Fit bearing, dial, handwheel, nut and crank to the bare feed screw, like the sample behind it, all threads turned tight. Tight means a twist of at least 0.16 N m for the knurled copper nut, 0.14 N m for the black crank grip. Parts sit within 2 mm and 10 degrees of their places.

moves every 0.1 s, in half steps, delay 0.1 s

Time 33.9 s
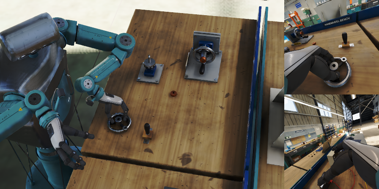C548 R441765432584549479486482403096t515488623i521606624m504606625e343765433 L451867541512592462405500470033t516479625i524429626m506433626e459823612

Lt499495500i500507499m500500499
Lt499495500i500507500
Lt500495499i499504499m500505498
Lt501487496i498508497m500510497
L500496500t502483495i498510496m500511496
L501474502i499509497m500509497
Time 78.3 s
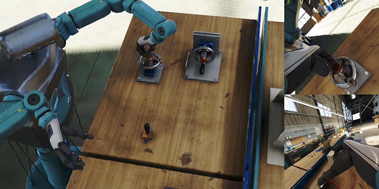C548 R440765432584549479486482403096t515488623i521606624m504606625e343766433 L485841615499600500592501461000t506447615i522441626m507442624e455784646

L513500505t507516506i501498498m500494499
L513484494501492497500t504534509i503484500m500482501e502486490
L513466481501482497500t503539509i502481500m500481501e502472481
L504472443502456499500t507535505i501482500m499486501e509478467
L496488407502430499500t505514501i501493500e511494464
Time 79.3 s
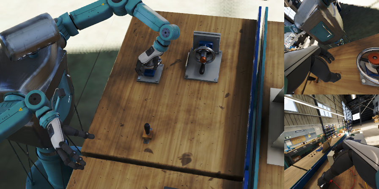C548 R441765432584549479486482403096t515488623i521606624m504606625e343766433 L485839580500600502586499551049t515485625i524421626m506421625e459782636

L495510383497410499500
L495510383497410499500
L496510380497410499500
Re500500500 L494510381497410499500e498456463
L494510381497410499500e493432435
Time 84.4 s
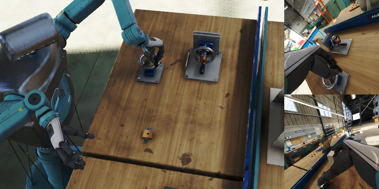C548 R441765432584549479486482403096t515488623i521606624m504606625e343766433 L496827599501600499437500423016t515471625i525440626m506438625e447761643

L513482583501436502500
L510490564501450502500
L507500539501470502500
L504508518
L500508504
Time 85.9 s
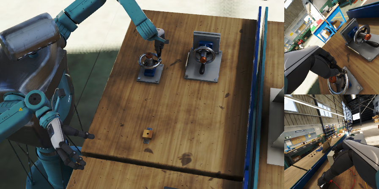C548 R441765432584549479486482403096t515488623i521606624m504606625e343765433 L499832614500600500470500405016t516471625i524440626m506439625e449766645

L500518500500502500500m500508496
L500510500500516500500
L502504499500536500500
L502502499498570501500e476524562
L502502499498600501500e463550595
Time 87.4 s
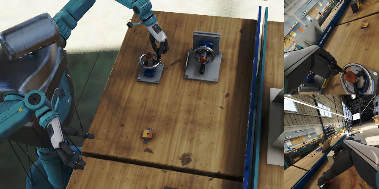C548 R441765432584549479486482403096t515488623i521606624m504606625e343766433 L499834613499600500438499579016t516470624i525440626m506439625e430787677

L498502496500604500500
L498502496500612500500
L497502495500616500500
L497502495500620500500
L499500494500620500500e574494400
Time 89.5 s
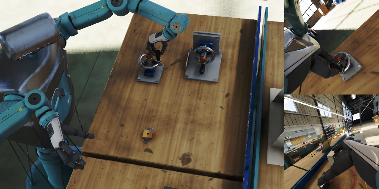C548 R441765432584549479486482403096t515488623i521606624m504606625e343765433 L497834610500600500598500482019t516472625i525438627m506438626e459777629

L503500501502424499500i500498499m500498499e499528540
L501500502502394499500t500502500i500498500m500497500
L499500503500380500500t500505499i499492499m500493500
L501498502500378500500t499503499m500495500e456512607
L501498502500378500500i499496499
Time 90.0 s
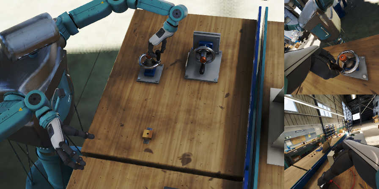C548 R441765432584549479486482403096t515488623i521606624m504606625e343766433 L498834610500600501575500566030t516476624i525431625m506431625e454782648

L501498502500378500500i499500500
L498498501500378500500
L498500501499378498500
L498500501499388498500t500499500e425498571
L500500500499400498500
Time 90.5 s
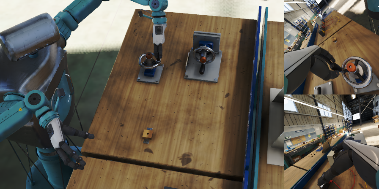C548 R441765432584549479486482403096t515488623i521606624m504606625e343765433 L498834611499600501477499597030t515476624i524431625m506431625e436783672

L499500498499408498500e453484531
L499502498499412498500e466496523
L499500498498414501500e483510515
L499500498498414501500e497520508
L500500500500410500500e515520495
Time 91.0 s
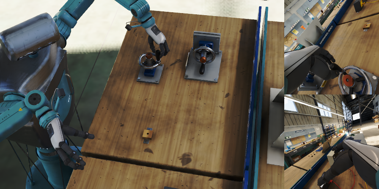C548 R441765432584549479486482403096t515488623i521606624m504606625e343765433 L497834610499600500414499551029t516475624i524431625m506431625e429783677

L503500501502404499500e532516483
L503498501500394500500
L502500499499384498500
L501498497501378497500e570460420
L502500499502376499500e571454402
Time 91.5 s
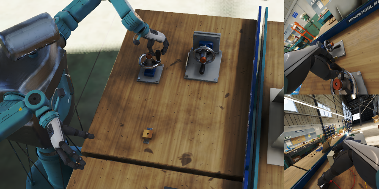C548 R441765432584549478486482403096t515488623i521606624m504606625e343765433 L498834610500600499409500458029t516475624i524431625m506431625e441781666

L501500502501376502500
L500500500501376502500e551468403
L500500500501378502500e539458400
L500498500502378499500e531466403
L500498500502376499500e527492421
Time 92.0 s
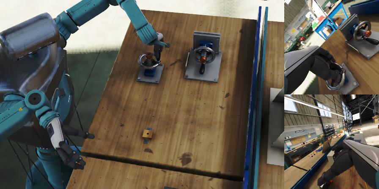C548 R441765432584549478486482403096t515488623i521606624m504606625e343765433 L498834610500600499498499400029t516475624i524431625m506431625e454772641

L500500500502380499500e520498431
L500500500500406500500
L499498498500434500500e509496463
L500500500500460500500e497478466
L501498502500482500500
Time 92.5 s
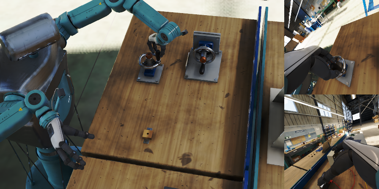C548 R441765432584549478486482403096t515488623i521606624m504606625e343765433 L498834610500600500568500427029t516475624i524431625m506431625e457770628

L501500502500496500500
hold
hold
hold
Lt500499500i500502500m500502500
L500500500500502500500t500497500i500505500m500504500
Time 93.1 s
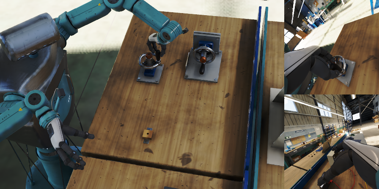C548 R441765432584549479486482403096t515488623i521606624m504606625e343766433 L498834610500600500569500428028t516475624i524431625m506431625e456770627

Lm500504500
L500500500500506500500t499497500i500505500m500504500
L500500500500526500500t499497500i500505500m500504500
L500500500500550500500i500505500m500504500
L500500500500580500500i500502500m500501500e481468520
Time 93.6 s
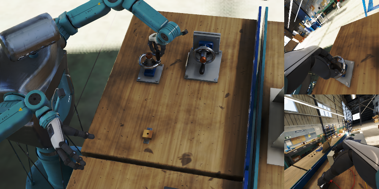C548 R441765432584549479486482403096t515488623i521606624m504606625e343766433 L498834611500600500554500416020t515472624i524438626m506437625e455768628

L500500500500606500500t501490497i499504498m500503498
L500500500500618500500t501482495i498508497m500507497e471480565
L499500498500622500500t502480493i498509496m500508496e471504589
L500500500498622501500i498511497m500509497e469526603
L500500500498620501500t501481494e463544613
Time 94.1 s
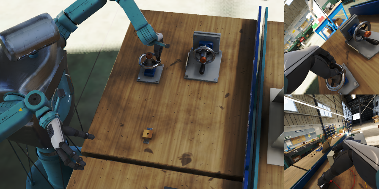C548 R441765432584549479486482403096t515488623i521606624m504606625e343765433 L498834610500600500455500411017t516470624i524438625m506437625e448765646

L500500500500620500500e453556615
L500500500500620500500m500509496
L498500501500620500500
L498500501500620500500
L500500500500610500500e446542559
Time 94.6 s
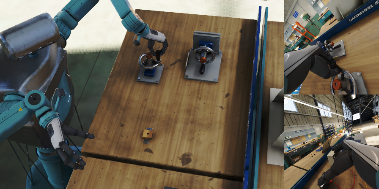C548 R441765432584549479486482403096t515488623i521606624m504606625e343766433 L498834610500600500400500499017t516470624i524438626m506437625e434780672

L501500502498600501500
L501500502498594501500
L501500502500590500500
L501500502500590500500
L502500499500594500500e531524485
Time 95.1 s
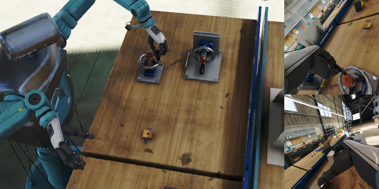C548 R441765432584549479486482403096t515488623i521606624m504606625e343765433 L498834610500600500434500575017t517470624i524438626m506438625e430786677

L502500499500598500500t499481494
L500500500500604500500
L499500498501614502500
L501500497501620502500
L501500497501622502500e580498402
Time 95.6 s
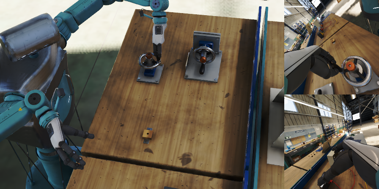C548 R441765432584549479486482403096t515488623i521606624m504606625e343766433 L498834611500600500524500597017t516470624i524439626m507438625e444790665

L500500496502624499500
L500500496502624499500
L500500496503616501500e551486394
L500500496504598503500e530460408
L500500496503584501500e517448423
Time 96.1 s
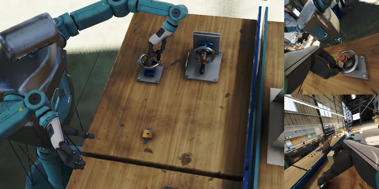C548 R441765432584549478486482403096t515488623i521606624m504606625e343765433 L498835611500600499595500530017t516470624i524438626m507438625e458786640

L501500497503576501500e505450436
L501498497503568501500e502458448
L499498498503558501500
L499500498502536499500
hold
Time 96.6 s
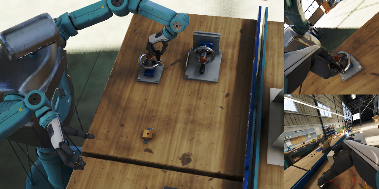C548 R441765432584549479486482403096t515488623i521606624m504606625e343765433 L498835611500600499597500477017t516470624i524438626m507437625e459778630

hold
L501498497503502501500
hold
hold
L499500498500498500500t499486496i499508498m499507498
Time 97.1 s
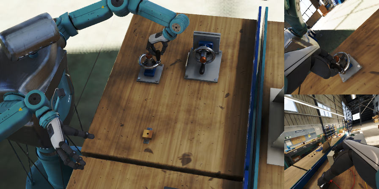C548 R441765432584549479486482403096t515488623i521606624m504606625e343765433 L498835611500600500597500475017t516470624i524438626m507437625e459778629

L499500498500494500500t500495499i500503499m500502499
L499500498500480500500t500501500i500499500m500499500
L499500498500458500500t500501500
L500500500500424500500t500502500i499498500m500498500
L500500500500394500500t500502500i499498500m500497500e489522565
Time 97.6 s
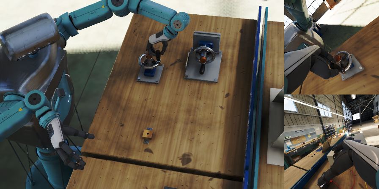C548 R441765432584549479486482403096t515488623i521606624m504606625e343765433 L498835610500600500600500507021t516472624i524436626m506436625e459780633

L501500502500380500500t500504500i499496500m500496500
L499500503500378500500e459516608
L498498501500378500500t500501500i500496500
L500498500500378500500m500499500e432516614
L500500500498378501500i501499499
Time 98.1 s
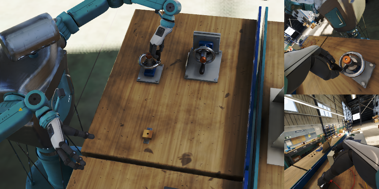C548 R441765432584549479486482403096t515488623i521606624m504606625e343766433 L498835610500600501539499592029t516475624i523431626m506432625e447784660

L500500500497380499500e420500587
L498500501499390498500
L497498499499400498500
L499500498499406498500
L500500500497412499500
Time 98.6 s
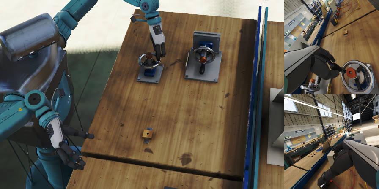C548 R441765432584549479486482403096t515488623i521606624m504606625e343766433 L498835611500600501446499584028t516475624i524431625m506432625e431783676

L499500498498414501500e484502512
L499500498500414500500e498512505
L500500500500410500500e515520495
L503500501500404500500e530512484
L503500501500394500500
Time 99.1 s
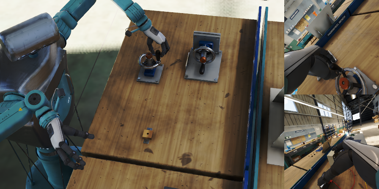C548 R441765432584549479486482403096t515488623i521606624m504606625e343765433 L497835610499600500402499520028t516475624i524431625m506432625e432786676

L502500499499384498500
L502500499500378500500e570456418
L502498499500376500500
L503498501502376499500e563466404
L500500500503376501500e553462397
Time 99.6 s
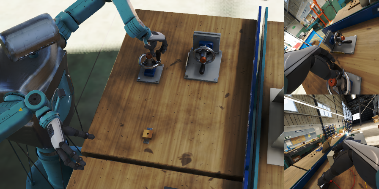C548 R441765432584549478486482403096t515488623i521606624m504606625e343765433 L498835610501600499436499423028t516475624i524431625m506432625e448778656

L498500501503376501500e540460399
L500498500503378501500e531468403
L500500500500378500500e524484420
L500498500500380500500e520496431
L500500500500404500500
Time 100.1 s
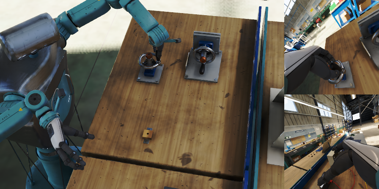C548 R441765432584549478486482403096t515488623i521606624m504606625e343765433 L498834611500600500541500409028t516475624i524431625m506432625e456772633

L499502498500434500500e508494461
L500500500500460500500e499478465
hold
hold
L501500502500500500500
